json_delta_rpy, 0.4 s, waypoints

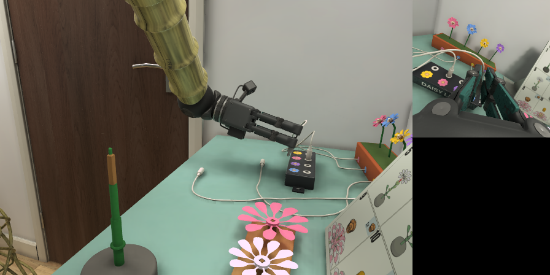R 889 105 106, 93 -25 -26, -18 -95 25, 10. Camera 756 -526 284, -8 95 -29, 100 9 2

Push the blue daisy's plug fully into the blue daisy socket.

{"arm": {"position": {"x": 24.6, "y": -17.2, "z": -15.3}, "rotation": {"roll": 10.8, "pitch": -16.3, "yaw": -3.9}, "grip": 0.00}}
